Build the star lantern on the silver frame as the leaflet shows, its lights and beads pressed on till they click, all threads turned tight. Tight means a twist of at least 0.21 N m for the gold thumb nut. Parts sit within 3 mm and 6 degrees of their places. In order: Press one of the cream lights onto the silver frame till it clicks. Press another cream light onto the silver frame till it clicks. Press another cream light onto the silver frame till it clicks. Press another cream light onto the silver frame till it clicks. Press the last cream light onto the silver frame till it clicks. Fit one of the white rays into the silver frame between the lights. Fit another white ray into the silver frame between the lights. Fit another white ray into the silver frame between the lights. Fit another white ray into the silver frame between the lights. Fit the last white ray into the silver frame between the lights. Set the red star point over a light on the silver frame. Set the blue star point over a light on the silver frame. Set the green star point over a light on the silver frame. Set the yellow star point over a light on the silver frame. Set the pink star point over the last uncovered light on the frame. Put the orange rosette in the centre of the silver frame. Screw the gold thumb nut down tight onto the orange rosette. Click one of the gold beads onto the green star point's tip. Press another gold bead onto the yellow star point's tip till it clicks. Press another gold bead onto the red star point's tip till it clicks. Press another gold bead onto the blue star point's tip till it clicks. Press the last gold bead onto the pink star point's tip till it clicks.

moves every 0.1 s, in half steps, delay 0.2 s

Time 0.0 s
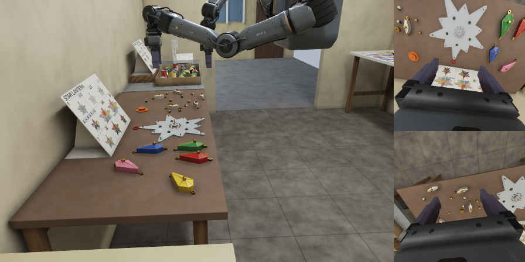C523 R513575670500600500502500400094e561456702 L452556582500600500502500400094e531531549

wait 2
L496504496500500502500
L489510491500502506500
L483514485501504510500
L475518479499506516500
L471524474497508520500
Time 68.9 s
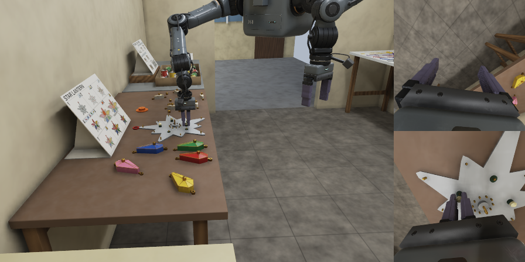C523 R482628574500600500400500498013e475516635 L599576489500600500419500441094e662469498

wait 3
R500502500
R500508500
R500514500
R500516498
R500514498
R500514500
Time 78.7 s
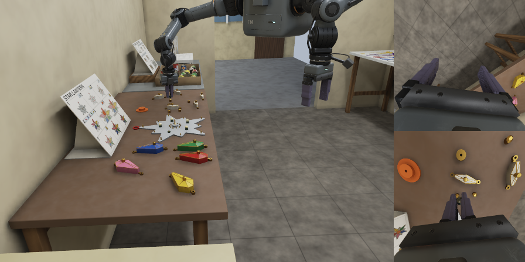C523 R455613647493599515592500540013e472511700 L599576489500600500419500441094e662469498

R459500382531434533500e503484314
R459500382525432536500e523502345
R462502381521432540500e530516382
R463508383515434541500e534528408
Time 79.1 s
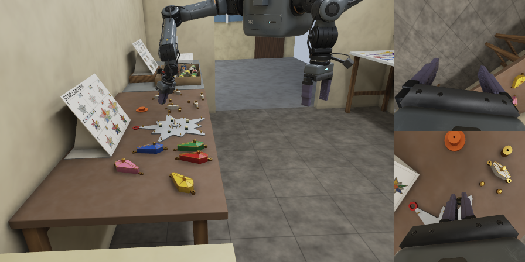C523 R446613620463588529561500579013e466506657 L599576489500600500419500441094e662469498

R467520387509438539500e534536432
R473540408505448533500e527552468
R481556434502462524500e523562492
R491558467499478514500e518554503
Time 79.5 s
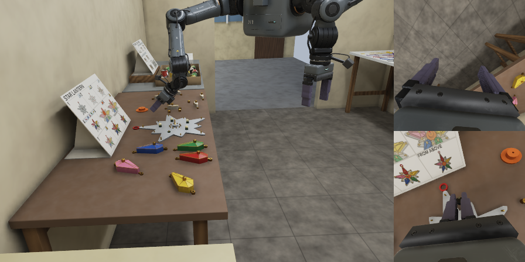C523 R437616592426567508511500599013e474515634 L599576489500600500419500441094e662469498

R497552488e514538501
R500538498e510526503
R502524500e506518504
R500514502
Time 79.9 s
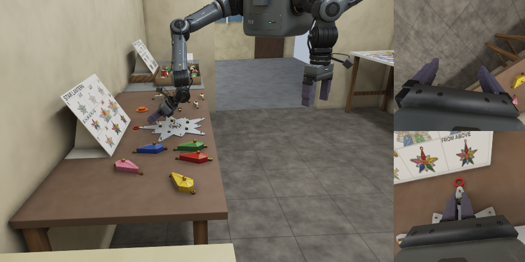C523 R435627586420560498498500600013e478524634 L599576490500600500419500441094e662469498

R500508500500500500515
R500504500
hold
hold
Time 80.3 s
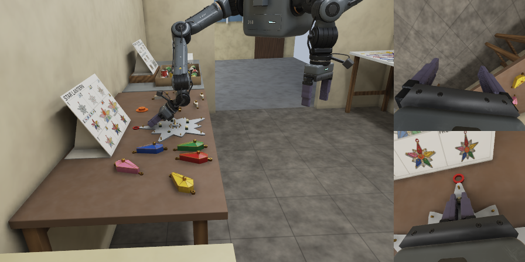C523 R435630586420560498497500600013e479526634 L599576489500600500419500441094e662469498

hold
hold
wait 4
R502498500500500496500
R502496500501500490500
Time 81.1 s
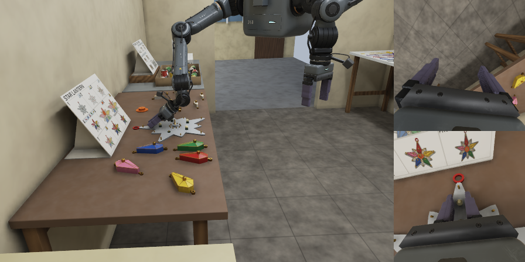C523 R435630586420560498497500600028e479526634 L599576489500600500419500441094e662469498

R500498500500500478500
R502502498501500462500
R502502498502500450500
R506504498501500442500
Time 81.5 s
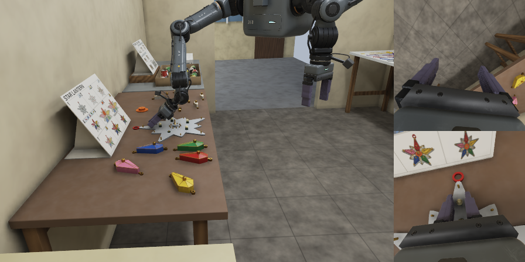C523 R435630586426567498497500600028e476523636 L599576489500600500419500441094e662469498

R506504500501500440500
R506504500501500440500
R504504500501500442500
R506506500502500448500
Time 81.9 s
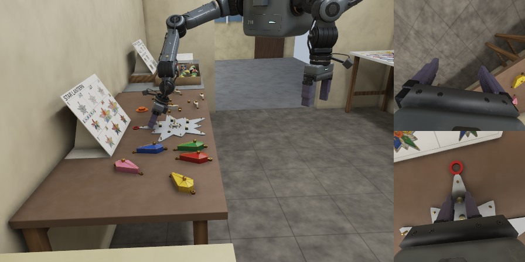C523 R436631586459591499498500600028e472517642 L599576490500600500419500441094e662469498

R506506498501500464500
R506506498500500478472
hold
R500500500500500498500
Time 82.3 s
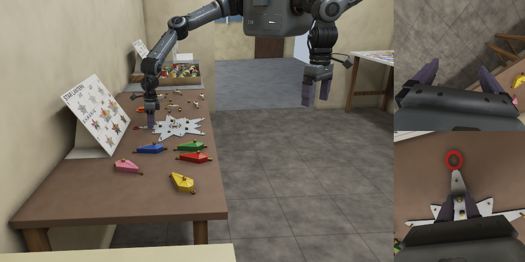C523 R437632585495600500498500600028e475520636 L599576489500600500419500441094e662469498

hold
hold
hold
hold
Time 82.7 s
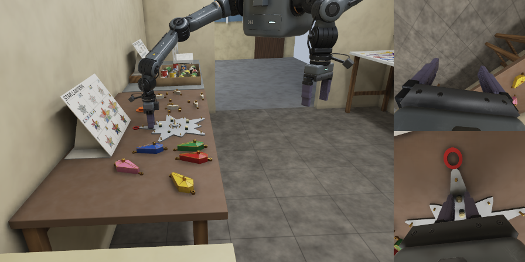C523 R437632586500600500498500600018e477521634 L599576490500600500419500441094e662469498

hold
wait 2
R500486500
R500470500
R502456496
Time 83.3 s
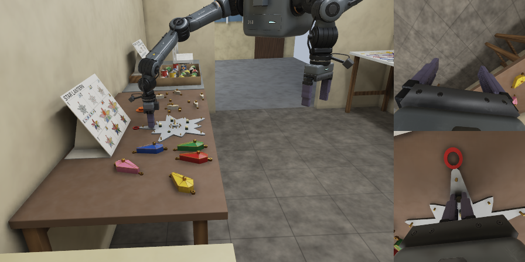C523 R438632586500600500498500600013e477521634 L599576489500600500419500441094e662469498

R515454489
R536470473
R562488455
R581498438
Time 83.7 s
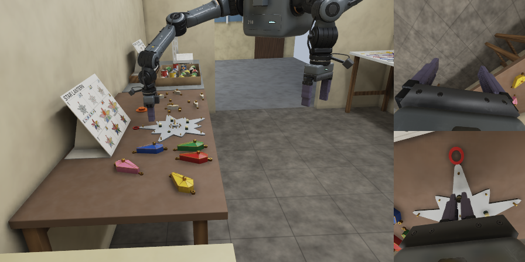C523 R440623584500600500498500600013e473515638 L599576490500600500419500441094e662469498

R586502435e520502457
R568512449
R545520468
R521526486
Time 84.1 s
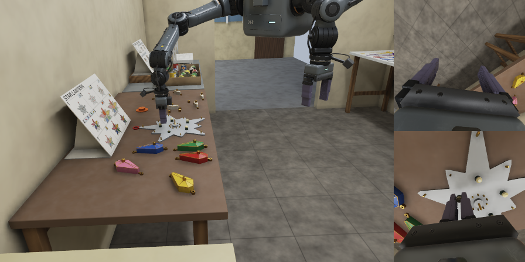C523 R458623570500600500498500600013e476515630 L599576489500600500419500441094e662469498

R504522494
R498514500
hold
R500500500
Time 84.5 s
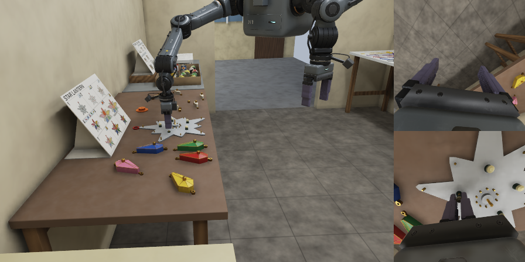C523 R461628568500600500498500600013e479518627 L599576490500600500419500441094e662469498

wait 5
R500502500
R500508500
R502514500
R502516500
